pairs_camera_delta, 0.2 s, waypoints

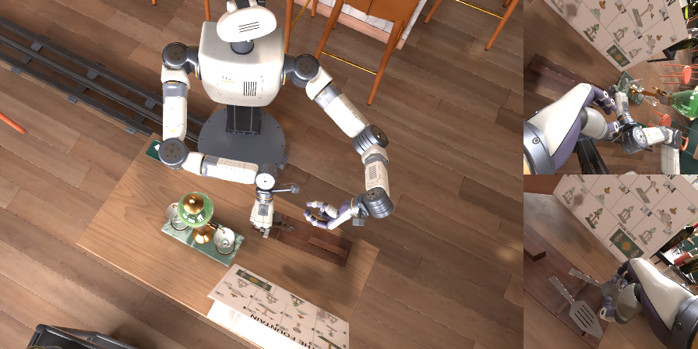R 20 186 1653, 3 43 90, -16 89 -42, 17, tips 17 23 107, 17 68 108, 6 44 65, -10 41 58, -21 41 52. L 152 110 1445, -88 -34 33, 12 -83 -54, 19, tips 15 -30 124, 23 -64 125, 6 -64 125, -10 -40 66, -21 -39 60. Base. Camera 2407, 5 -36 -93

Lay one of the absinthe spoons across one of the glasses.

R: position x=-38 y=-30 z=-26 rotation rx=-7.8 ry=-10.9 rz=-11.8 grip=-15 thumb thumb_x=+0 thumb_y=+2 thumb_z=-1 index index_x=+0 index_y=-5 index_z=-2 middle middle_x=+0 middle_y=+0 middle_z=+0 ring ring_x=+0 ring_y=+0 ring_z=+0 little little_x=+0 little_y=+0 little_z=+0 | L: position x=-61 y=-8 z=+57 rotation rx=+0.1 ry=+0.0 rz=+0.0 grip=+1 thumb thumb_x=+0 thumb_y=+0 thumb_z=+0 index index_x=+0 index_y=+0 index_z=+0 middle middle_x=+0 middle_y=+0 middle_z=+0 ring ring_x=+0 ring_y=+0 ring_z=+0 little little_x=+0 little_y=+0 little_z=+0 | base forward=+0 left=+0 turn_left=+0.1
